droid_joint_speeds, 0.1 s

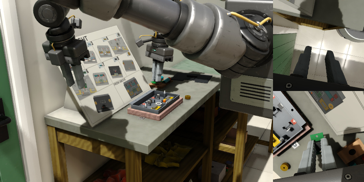R joints 105 22 -105 110 -69 7 -70, 497 -112 67, 5 13 -99, 93 -37 0, 11. L joints 133 52 -125 113 -67 31 -116, 474 329 186, 2 -26 -97, -100 -5 0, 27. Torso joints 683. Base. Camera -169 944 486, 55 -76 -35, -82 -58 -3

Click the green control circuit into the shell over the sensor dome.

[0.02, -0.45, 0.09, 0.16, 0.04, 0.01, -0.08, 1.00, 0.01, 0.00, 0.00, -0.01, -0.01, 0.01, -0.01, 0.75, -0.005, 0.000, 0.000, 0.00]
